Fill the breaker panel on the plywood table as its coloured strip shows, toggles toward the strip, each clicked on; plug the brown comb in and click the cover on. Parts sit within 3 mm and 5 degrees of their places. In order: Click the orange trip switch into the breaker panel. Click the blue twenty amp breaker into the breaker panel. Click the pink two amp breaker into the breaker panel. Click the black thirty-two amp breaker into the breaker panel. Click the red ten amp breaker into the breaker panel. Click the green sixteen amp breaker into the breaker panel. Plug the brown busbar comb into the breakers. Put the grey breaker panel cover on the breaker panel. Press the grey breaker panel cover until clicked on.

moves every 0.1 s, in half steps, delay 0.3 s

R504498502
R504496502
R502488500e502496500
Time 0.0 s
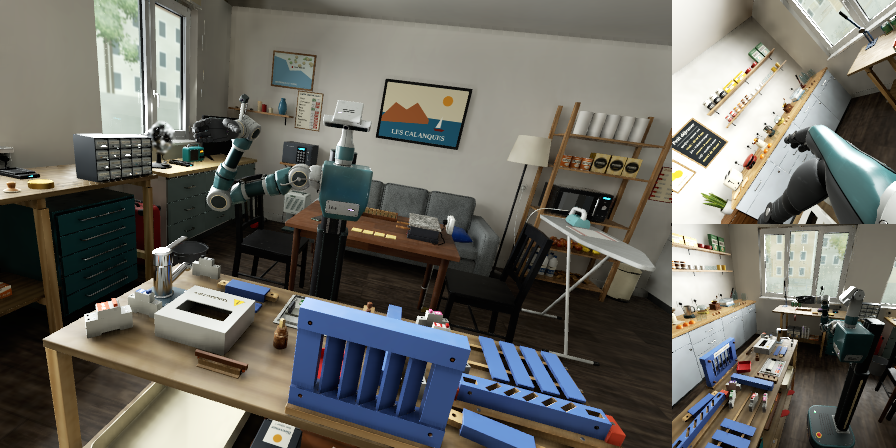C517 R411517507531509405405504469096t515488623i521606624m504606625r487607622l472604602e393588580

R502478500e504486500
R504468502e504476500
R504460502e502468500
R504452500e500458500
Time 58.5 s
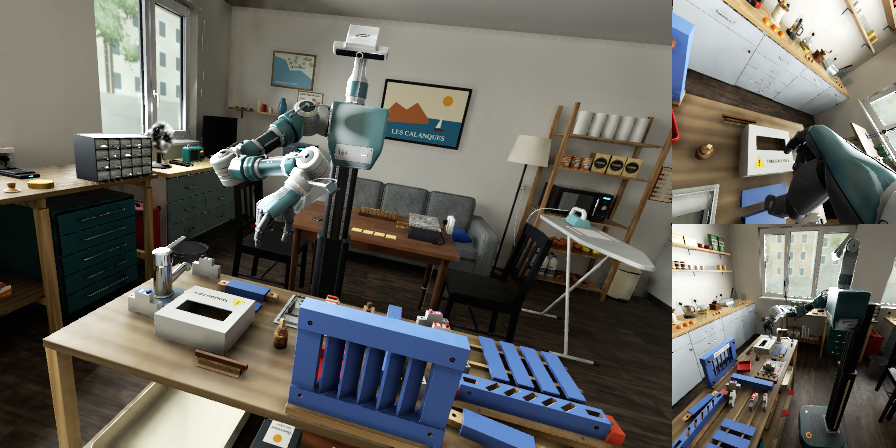C517 R466577446492599509426500433043t515507624i515587625m506543574r490540566l478539559e422542506

R405498488507538505500e479470503
R405498486508538503500e486476500
R405500486508536503500e490482501
R405498488508536503500e494482497
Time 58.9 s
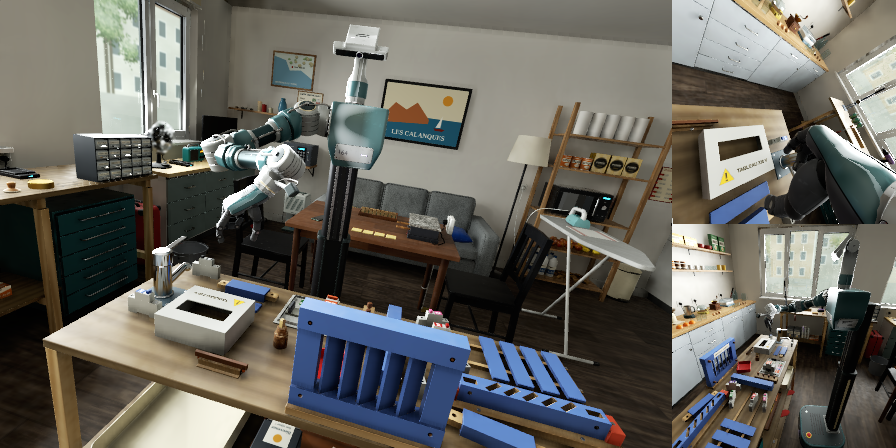C517 R445577443492598517411501455043t515507624i515587625m506543574r490540566l478539559e415533507

R403498488508538503500
R403500488508538503500
R405502488508536501500
R405504486506536501500
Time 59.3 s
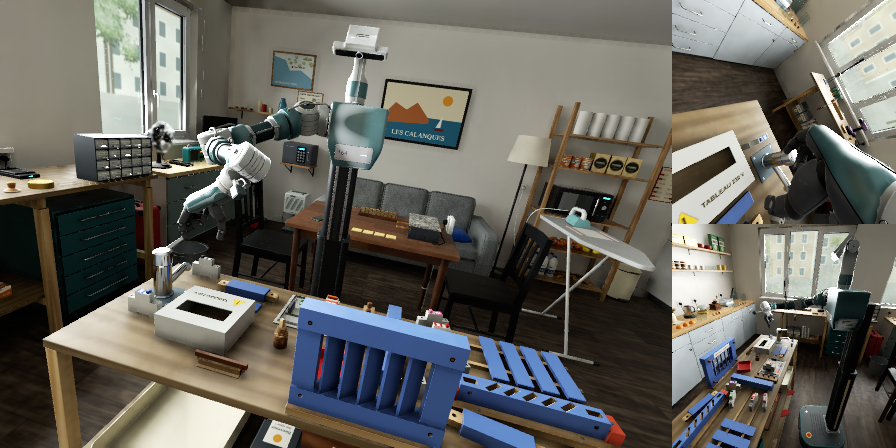C517 R425577440496597525402501482043t515507624i515587625m506543574r490540566l478539559e413528507

R405508488506536501500
R424508493506528501500
R454510496504518500500
R480508500502508502500
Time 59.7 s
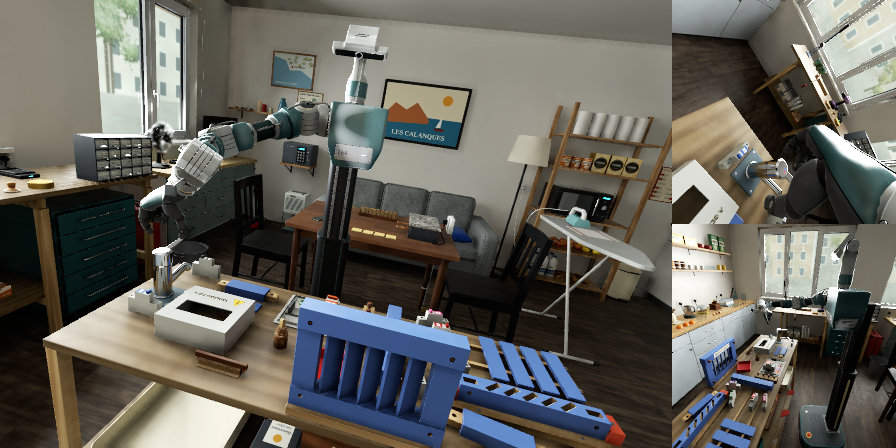C517 R404578436504595531400501510043t515507624i515587625m506543574r490540566l478539559e416526503

hold
R501498504
hold
hold
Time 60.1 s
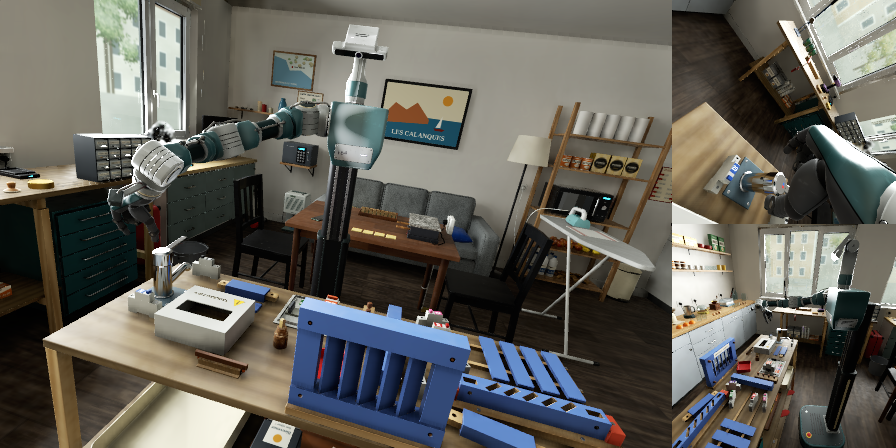C517 R392580435509594533403500525043t515507624i515587625m506543574r490540566l478539559e422524496

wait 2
R503498504
hold
R503498504
hold
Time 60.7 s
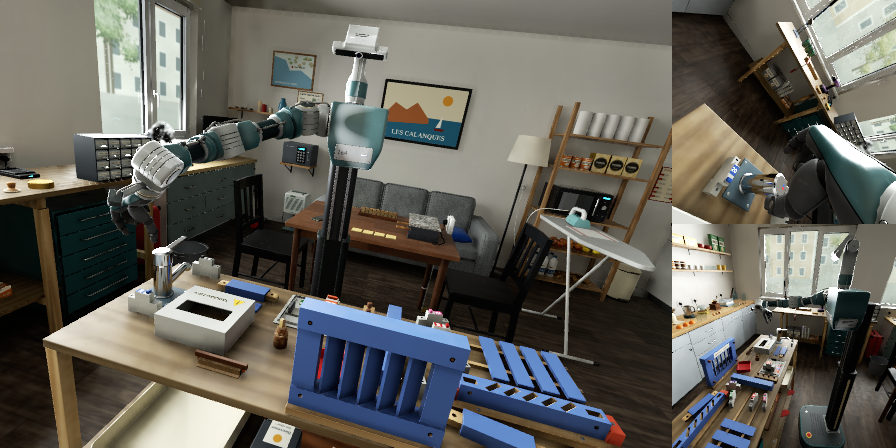C517 R391580435508594533403500525043t515507624i515587625m506543574r490540566l478539559e422524496

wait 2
R503508504e505506495
R503522504e505520495
R503536504e507534495
R502544502e509540493
R504546502e509542493
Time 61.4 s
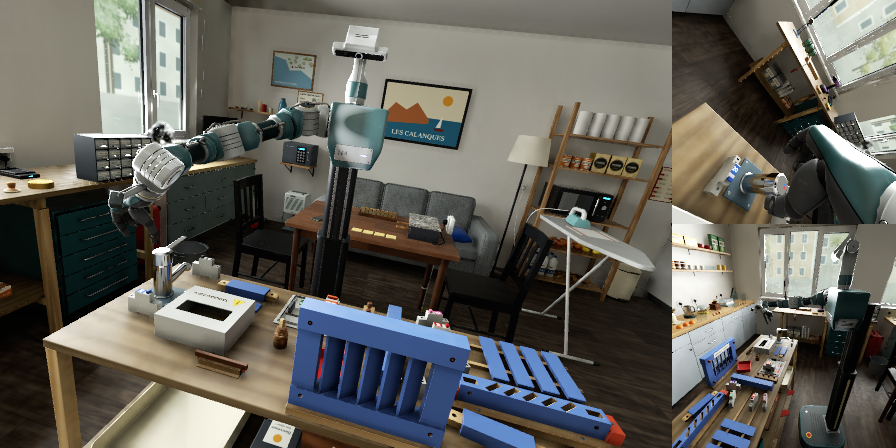C517 R392582435508594533403500524043t515507624i515587625m506543574r490540566l478539559e421524496

R504540502e507540495
R503536504e505538495
R503532504e505536495
R503534504e505536495
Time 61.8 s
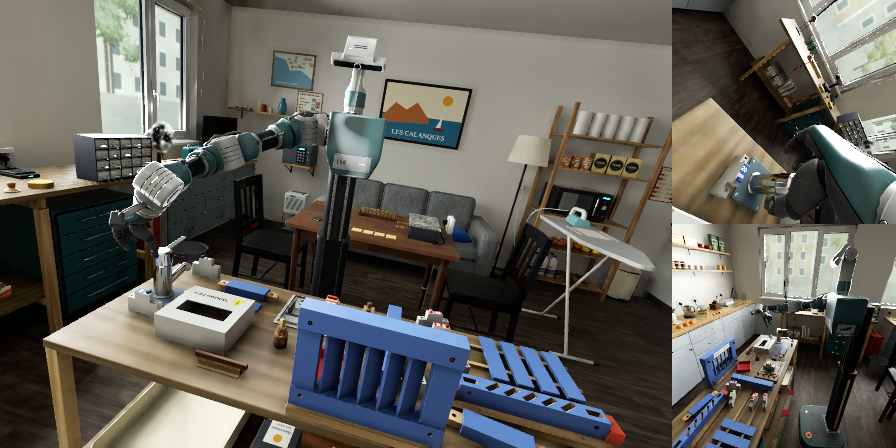C517 R392591435508594533403500525043t515507624i515587625m506543574r490540566l478539559e422532496

R502534502e505536495
R502538502e505540495
R503540504e505544495
R503534504e504540497
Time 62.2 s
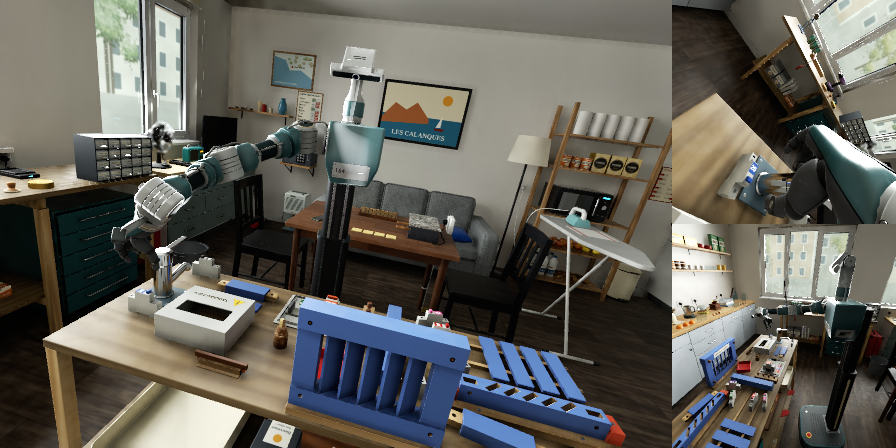C517 R392599435508594533403500525043t515507624i515587625m506543574r490540566l478539559e422541496

R501520504e502530496
Re502516496
hold
hold
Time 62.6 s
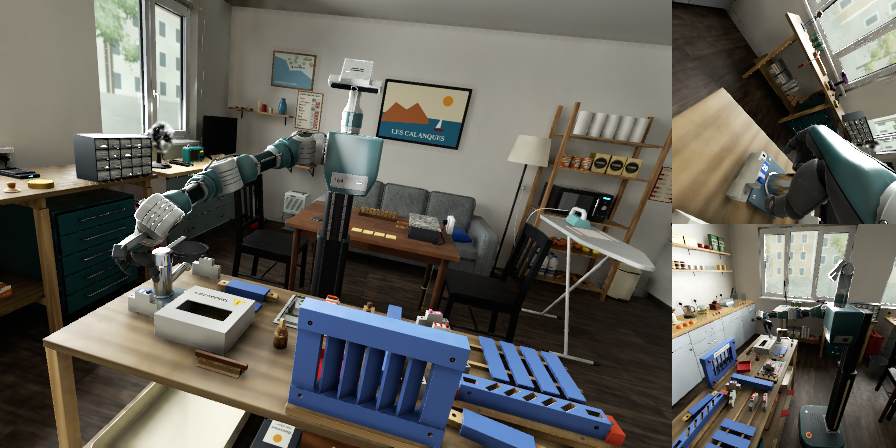C517 R392607435508594533403500524043t515507624i515587625m506543574r490540566l478539559e422549496

hold
hold
R503524510
R504548519
R502556516
